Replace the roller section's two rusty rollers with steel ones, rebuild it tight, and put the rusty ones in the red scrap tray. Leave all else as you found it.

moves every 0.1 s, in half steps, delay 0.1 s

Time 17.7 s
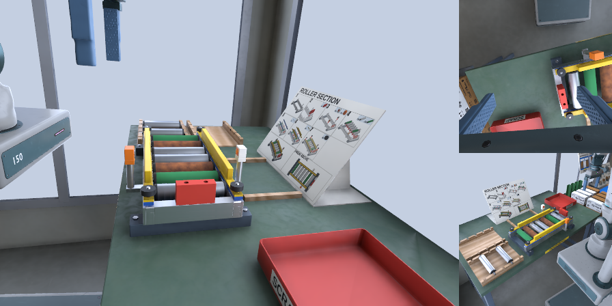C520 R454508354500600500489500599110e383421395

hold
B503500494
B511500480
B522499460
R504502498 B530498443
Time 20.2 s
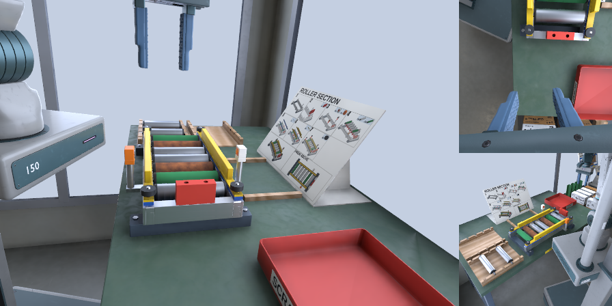C520 R475509357500600500595500530046e402421393

R471554556500606500500
R469560548500606500500
R469566541502606499500
R470572534502604499500
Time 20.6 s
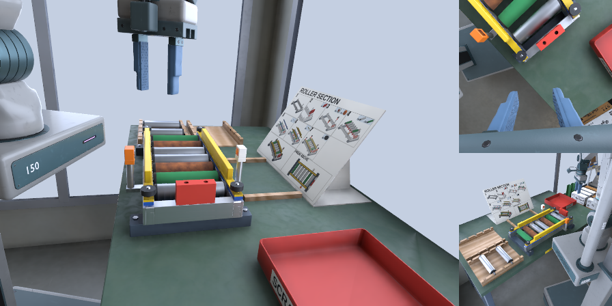C520 R469521368500600500591500458046e398420396

R475578527500604500500
R479580521500606500500
R484582517500606500500
R485584511500602500500
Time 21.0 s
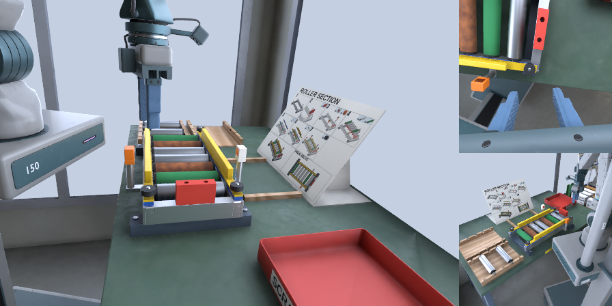C520 R465537373500600500539500408046e402421397

R490582507499582498500
R494574505499558498500
R496550502500530500500
R498526501
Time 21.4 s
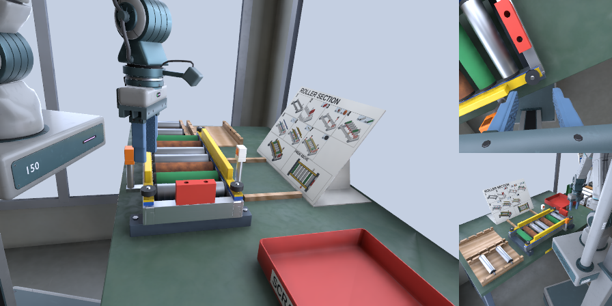C520 R463551375500600500492500400046e413424398

R500512500500502500500
R500510500
R500508500
hold
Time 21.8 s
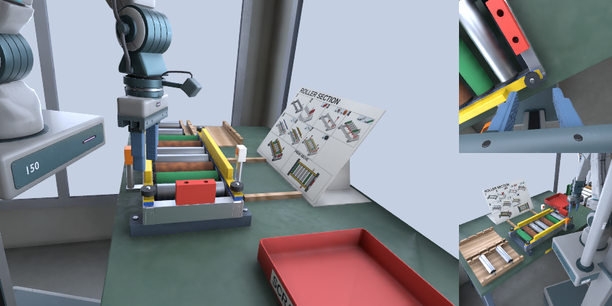C520 R463555375499600500486500401046e417426398

hold
hold
hold
R502516504
R503534507
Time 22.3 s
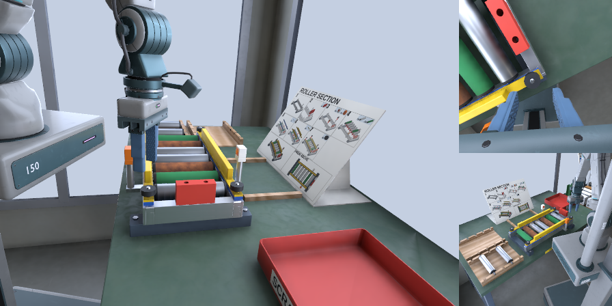C520 R463556375500600500486500401046e417426398

R503552507500498500500
R503558505
R499550503501498497500
R499536503
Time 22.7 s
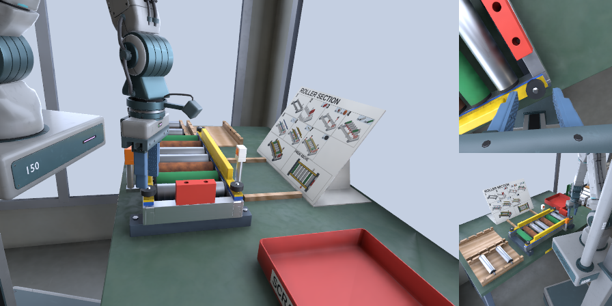C520 R463566376499600500487500401046e426430397

R500524500
R500518500
R500512500
hold
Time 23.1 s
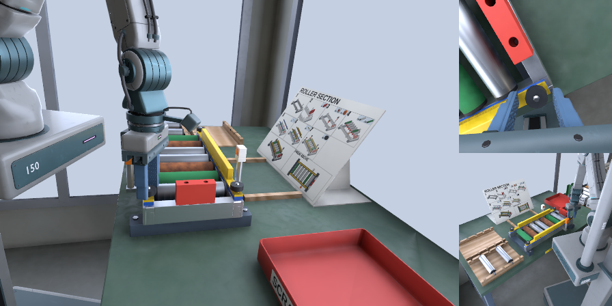C520 R464571376500600500488500401046e430433395

hold
hold
hold
R502500499500500500460
R502502499500500500460
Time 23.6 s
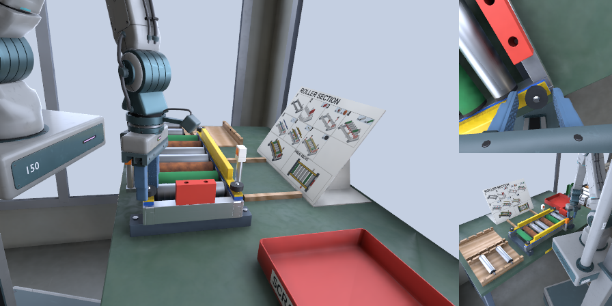C520 R463571376501600500488500401045e431433395

R500502500500500500469
R501502502
R501502502500492500500
R501502502500452500500
R501502502500406500500
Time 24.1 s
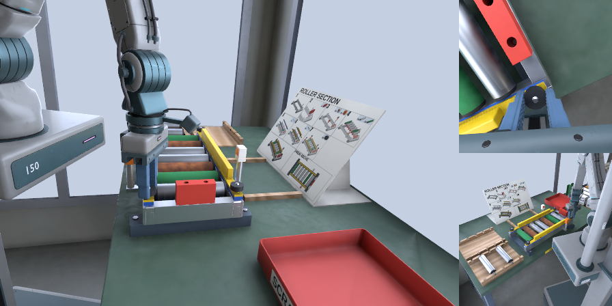C520 R463571376501600500488500401027e431433395

R501500502498380501500
R502500504498374501500
R502500504498374501500e490500460
R500502504500374500500
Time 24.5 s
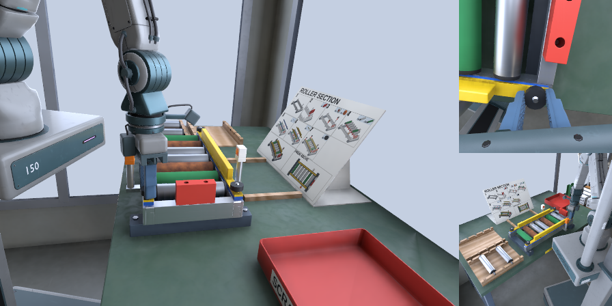C520 R463571376500600500549500413027e429433389

R501500506500374500500
R501500506500374500500
R501500506500374500500
R502500508499374498500
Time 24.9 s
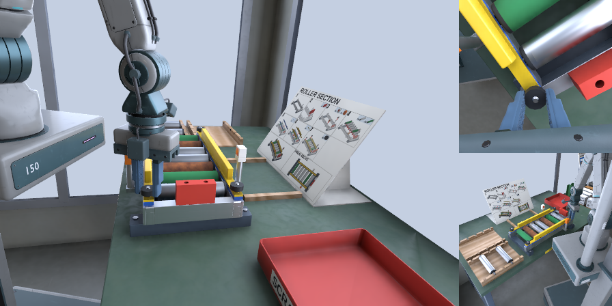C520 R464571376500600500600500491027e427433381

R500500509499374498500
R500500509499374498500
R500500509502374499500e487508453
R500500509502374499500e487510449
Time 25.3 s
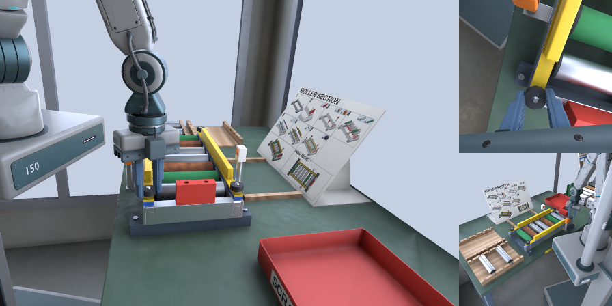C520 R464571375500600499571500570027e425434374

R500500509502374499500e488512451
R500500509500374500500e488512451
R499500507500374500500
R499500507502374499500
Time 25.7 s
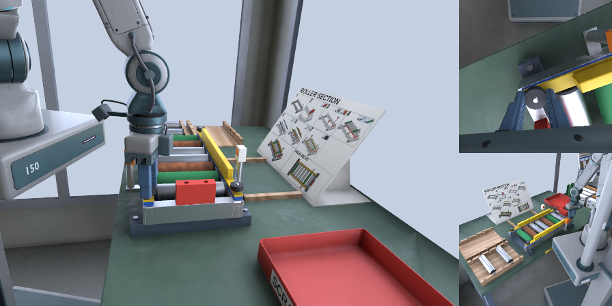C520 R464571375500600499492501600027e423436365

R499500507501374497500
R499500507501374497500
R499500507501376497500
R499500507501374497500e487526449
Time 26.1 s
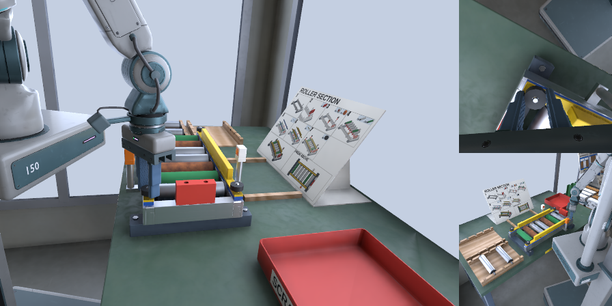C520 R464571376500600500419500559027e420439355

R499500507501374497500
R499500507501374497500
R501500506501374497500e485532450
R501498506501374497500
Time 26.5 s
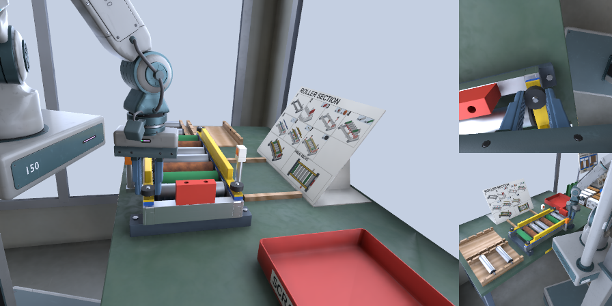C520 R463571376499600500403499476027e417444346

R501498506501374497500
R502498508501374497500e488536455
R502498508503374496500e488538455
R502498508503378496500e487538459
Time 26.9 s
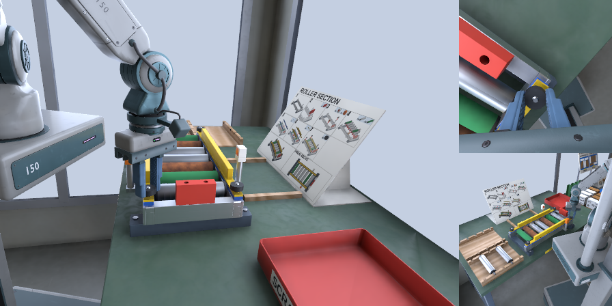C520 R463571375499600499455499411027e415451337

R502498508503388496500e488532466
R502498508503408496515e489528472
R502498508503442496512e493518481
hold
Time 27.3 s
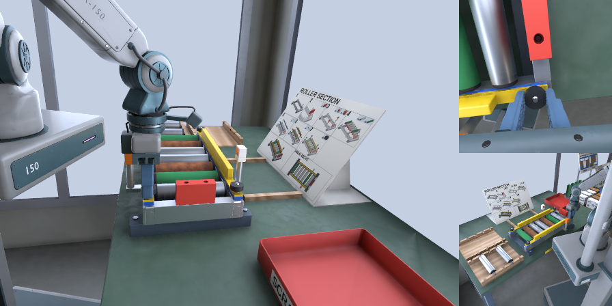C520 R463571375499600499529499404032e413457330

hold
hold
hold
R499500498
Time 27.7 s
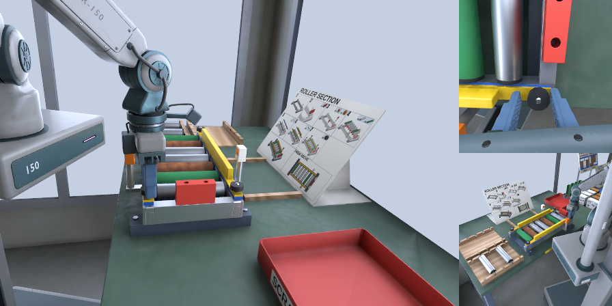C520 R464571376500600500539500408039e413458329

R498500496500508500500
R499500498501548502500
R500500500501592502500
R502500499501618502500e509468533
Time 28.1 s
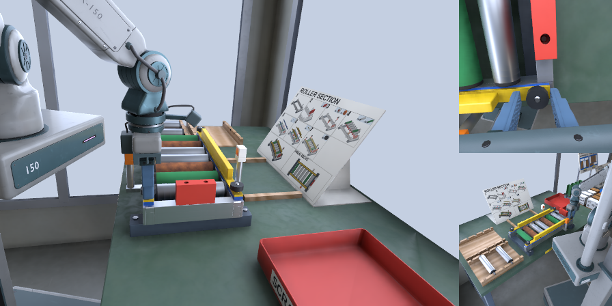C520 R463571376500600500519500402039e412457330

R500500500501624502500
R500500500501624502500e509468538
R500500500501624502500
R500500500501624502500e511468541
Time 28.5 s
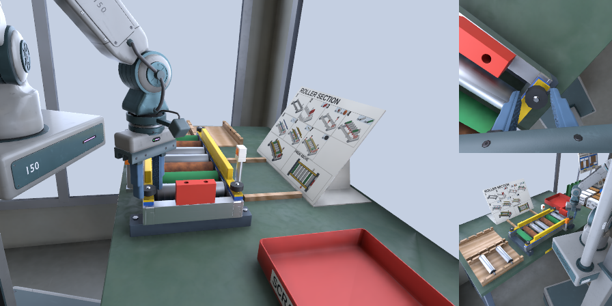C520 R464571376500600500438500422039e415450337

R500498500501624502500
R500498500501622502500e513470547
R500500500501622502500
R500500500501624502500e513474547
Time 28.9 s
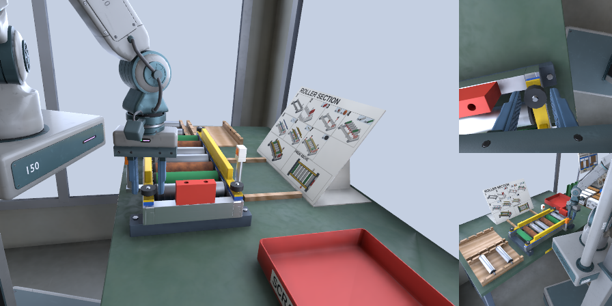C520 R463571376500600501400500496039e417444346

R500500500501624502500
R500500500501624502500
R500500500499624503500e513480547
R500500500501624502500
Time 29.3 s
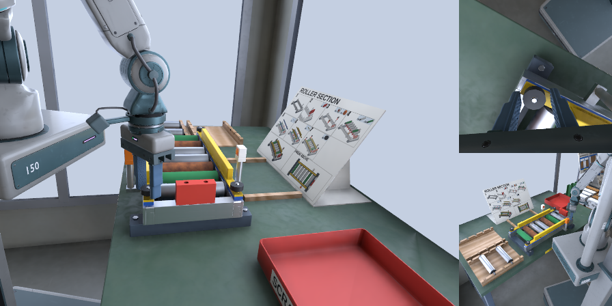C520 R463571376500600501425500566039e420439356

R500500500501622502500
R500500500501622502500
R500500500501622502500
R501500497500624500500
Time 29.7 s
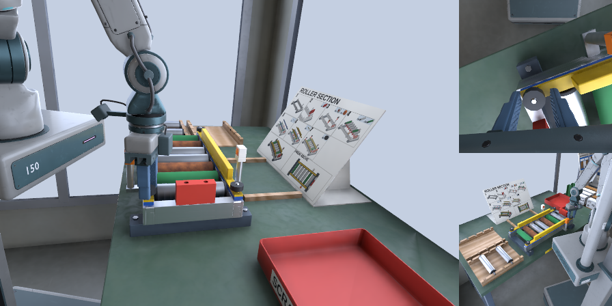C520 R463571376500600500512500599039e423436365

R499500498500624500500e512492539
R500500500501624502500
R500500500501622502500
R500500500500622500500
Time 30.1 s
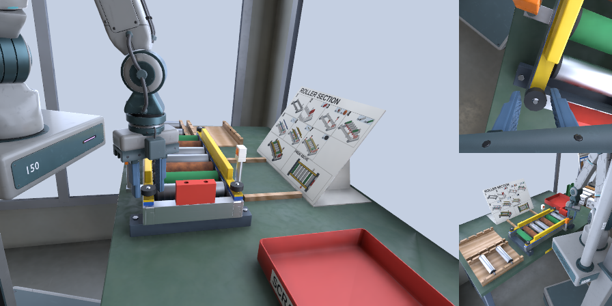C520 R464571376500600500584500554039e425434374

R500500500500622500500
R499500498500624500500
R499500498500624500500e507498530
R500500500500622500500
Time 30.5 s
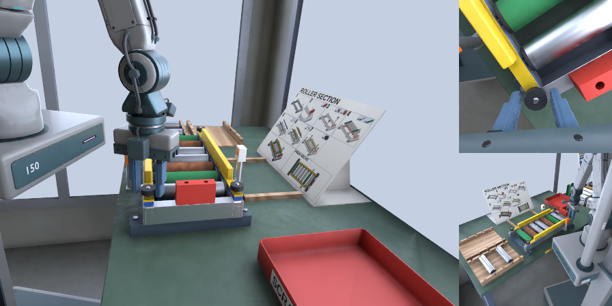C520 R464571376500600500596500471039e427433382

R499500498500622500500
R499500498500622500500
R500500500500620500500
R500500500502608499500
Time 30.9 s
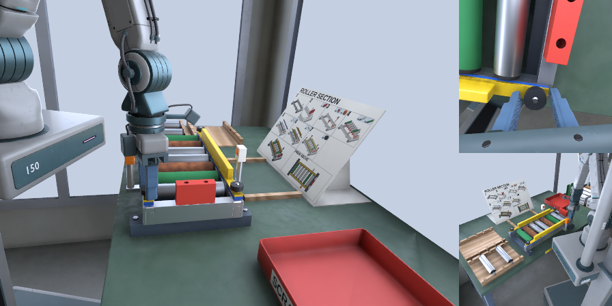C520 R463571376500600500541500409039e429433389

R500500500500590500483
R499500498500556500500
hold
R501498497500504500500
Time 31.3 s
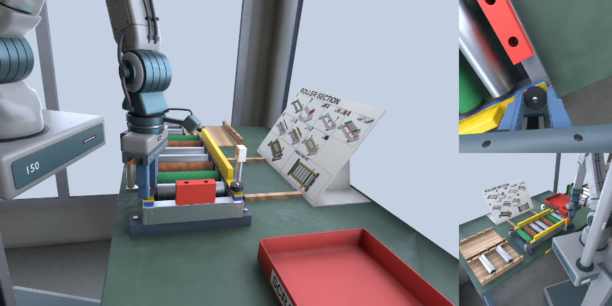C520 R463571376500600500488500401029e431433394

hold
R499498498500500500492
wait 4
R500498500500450500500
R500498500500402500500e490496465
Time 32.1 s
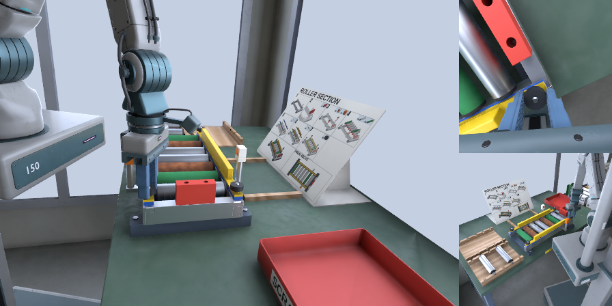C520 R463571376500600500487500401029e431433394

R500498500500376500500
R500498500499376498500
R500498500499376498500
R501498502499376498500
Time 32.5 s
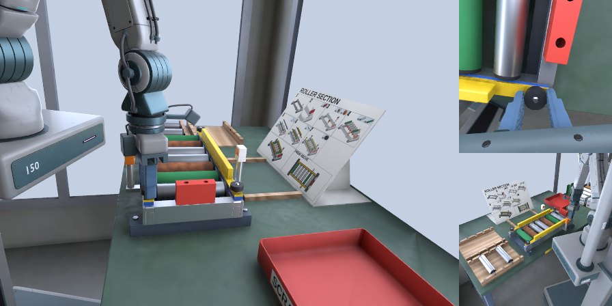C520 R463571376500600500558500419029e429433387

R501498502500376500500
R501498502499376498500
R500498504499376498500e486502462
R500498504499376498500
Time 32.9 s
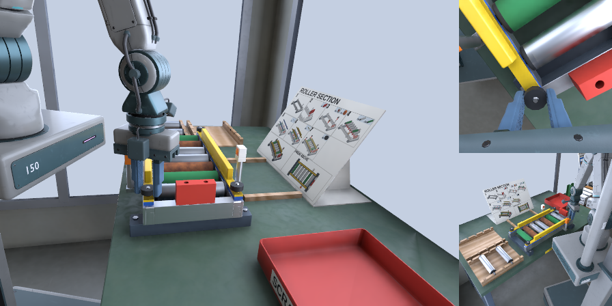C520 R464571376500600500600500492029e427433381

R500498504499376498500
R500498504499376498500
R500498504500378500500
R498498505502378499500e486510451
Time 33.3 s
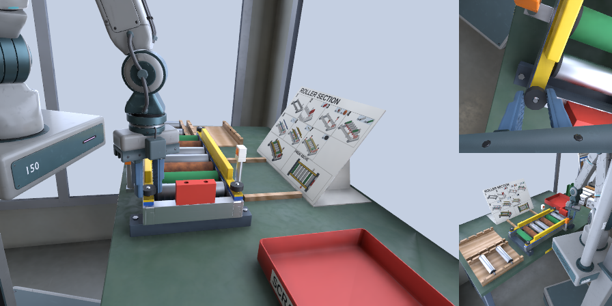C520 R464571375500600499578500563029e425434373

R498498505500376500500
R497498504500376500500
R497498504500376500500e482516449
R497498504500376500500
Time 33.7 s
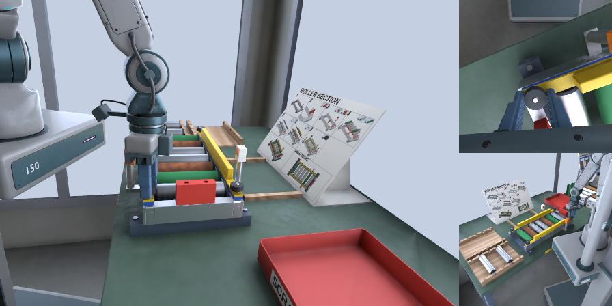C520 R464571375500600500491500600029e423436365

R497498504500376500500
R497498504499378498500
R499498503501378497500
R499498503501376497500e483526446
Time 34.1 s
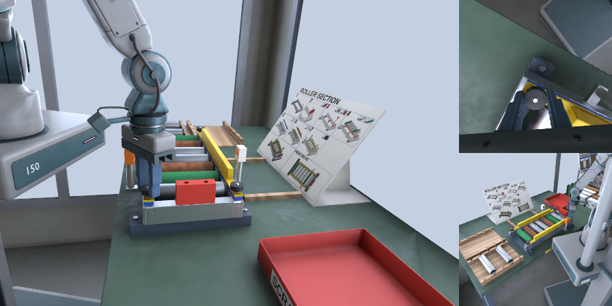C520 R464571376500600500419500558029e419439355

R499498503499376498500
R499498503499376498500
R499498503499376498500e486532451
R499498503501376497500
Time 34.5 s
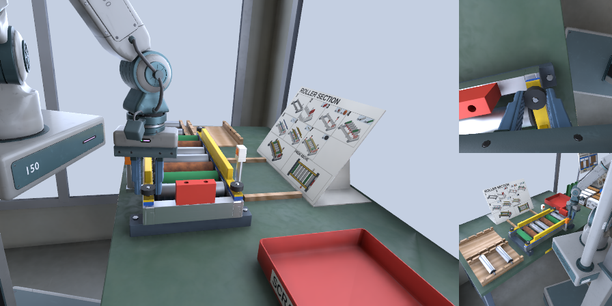C520 R463571376500600500403500476029e417445345

R499498503501376497500
R500498504501376497500
R502498504501376497500e487536458
R502496504501378497500
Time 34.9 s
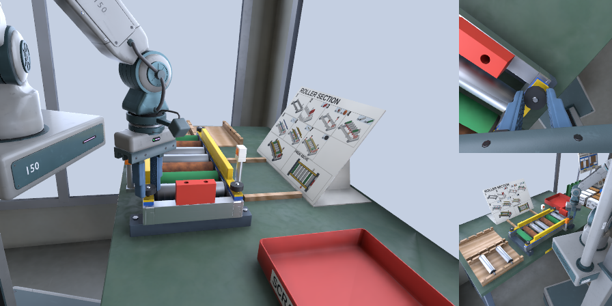C520 R463571375500600499456499410029e414451336

R502496504501390497500
R502496504501410497515e490528474
R500496504502446499510
R500498504502478499500
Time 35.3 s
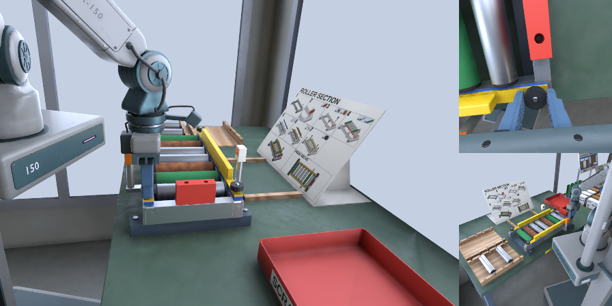C520 R463571375500600499530499405031e412458329

hold
R500502500
hold
hold
R500500500500548500500
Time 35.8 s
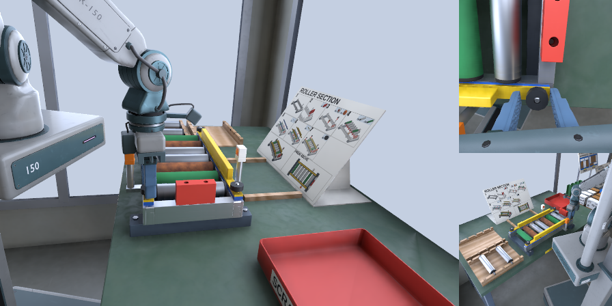C520 R464571376500600500539500408039e412459328

R500500500501596502500
R500498500501622502500e509464533
R501498502501624502500
R500500500501624502500e509466538
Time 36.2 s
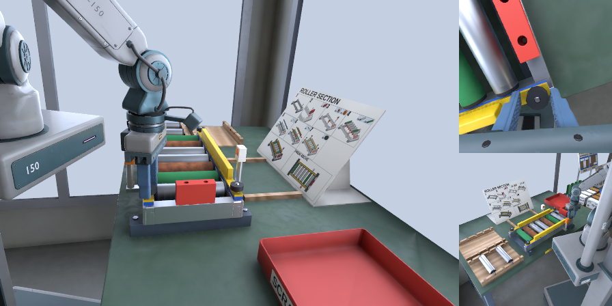C520 R464571376500600500498500400039e413454333

R500500500501624502500
R500500500501624502500e511468541
R500500500501624502500
R500500500501624502500
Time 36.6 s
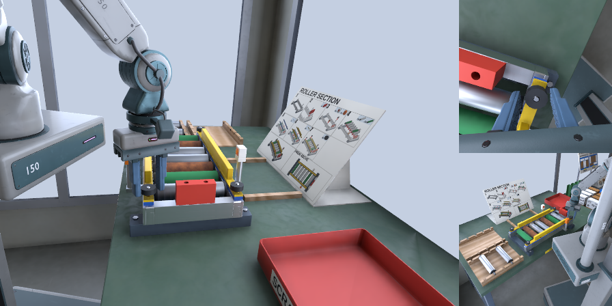C520 R464571376500600500416500445039e415447341

R500500500501624502500e512470548
R498498501501624502500
R497500499501622502500e512476545
R499500498501622502500
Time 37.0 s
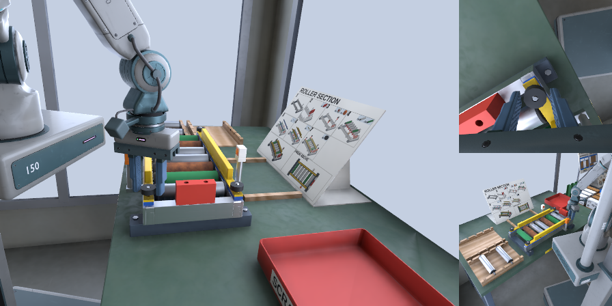C520 R464571376500600501404500529039e418441351

R500500500501624502500
R500500500501624502500
R500500500501624502500e512486543
R500500500501622502500
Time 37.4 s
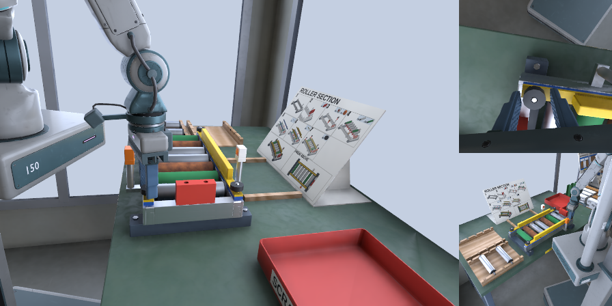C520 R463571376500600500460500592039e421437361

R499500498501622502500
R500500500501624502500
R500500500501624502500
R502500499500624500500e511492537
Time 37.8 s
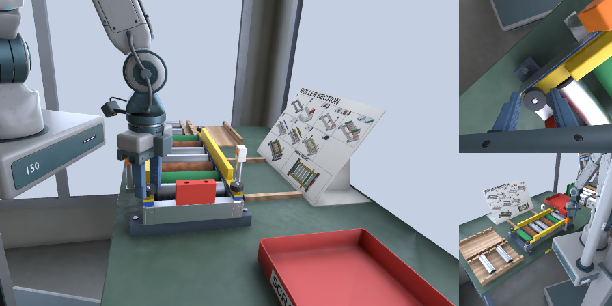C520 R463571376500600500544500590039e423434369

R500500500500622500500
R499500498501622502500
R499500498501622502500
R500500500500624500500
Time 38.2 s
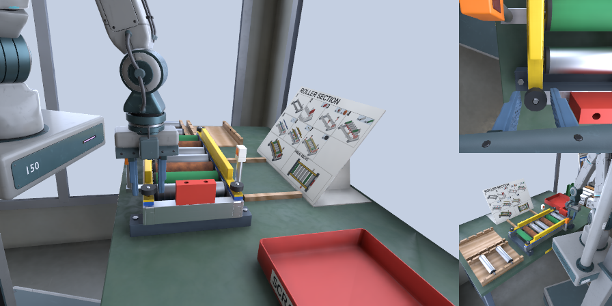C520 R463571376500600500597500525039e426433377

R500500500500624500500
R500498500500622500500
R499500498500622500500e508500531
R499500498500622500500
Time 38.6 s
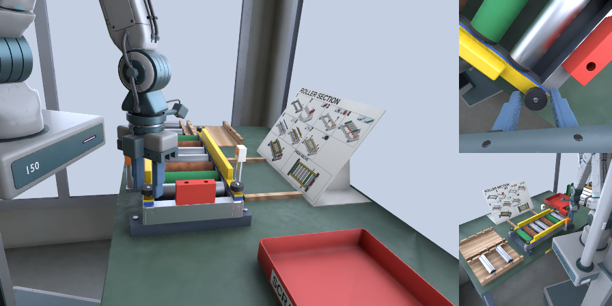C520 R464571376500600500582500442039e428432385

R499500498500620500500
R500500500500608500500
R500500500500590500483
R500500500500556500500
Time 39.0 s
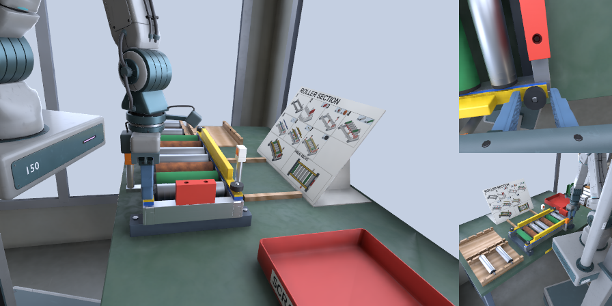C520 R464571376500600500513500401039e430433392

hold
R499500498500504500500
R499500498500500500493
R499500498500500500504
hold
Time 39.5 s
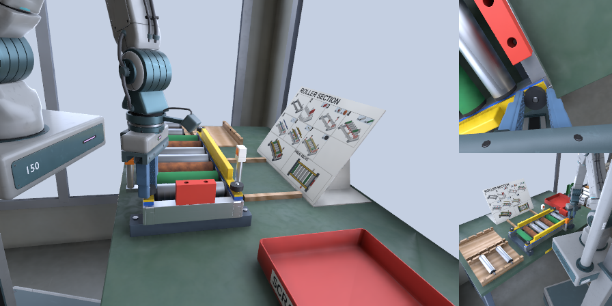C520 R463571376500600500487500401028e431433394

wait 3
R500500500500450500500
R500500500500402500500e490496465
R500500500500378500500
R500500500500378500500
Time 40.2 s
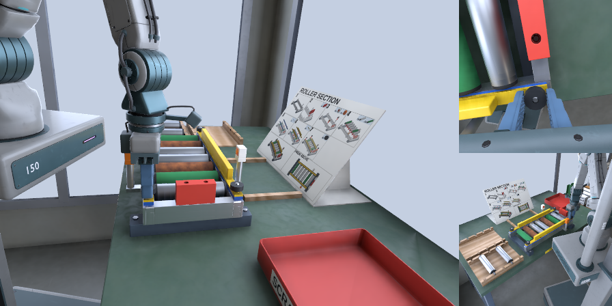C520 R463571376500600500530500405028e430433391

R500500500500376500500
R501498502500376500500
R501500502499376498500
R501500502499376498500e487502459
